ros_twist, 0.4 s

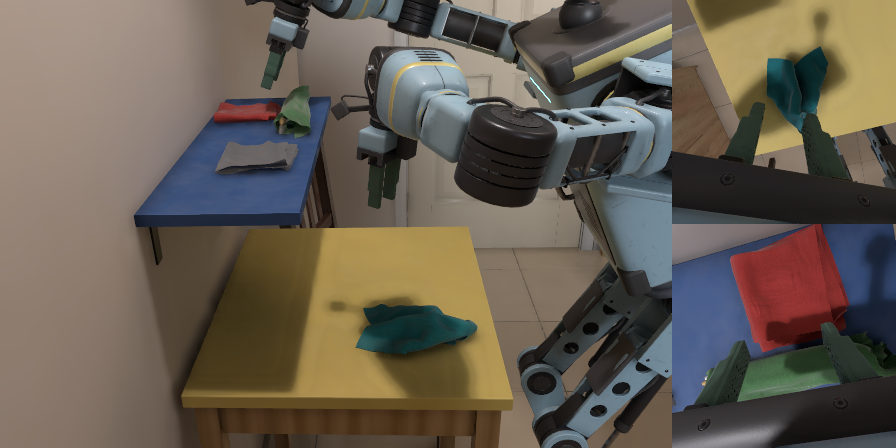R 665 -112 410, 37 2 -93, -1 -100 -2, 70. L 443 192 281, 11 1 -99, -50 -86 -6, 37. Base. Camera 435 1187 715, 8 -90 -44, -100 -6 -5

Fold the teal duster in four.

right_twist: {linear: {x: -0.161, y: 0.001, z: 0.006}, angular: {x: 0.08, y: 0.12, z: -0.20}}
right_gripper: {position: 0.064}
left_twist: {linear: {x: 0.001, y: 0.005, z: -0.022}, angular: {x: 0.00, y: 0.02, z: -0.27}}
left_gripper: {position: 0.037}
cmd_vel: {linear: {x: 0.000, y: 0.000}, angular: {z: 0.000}}
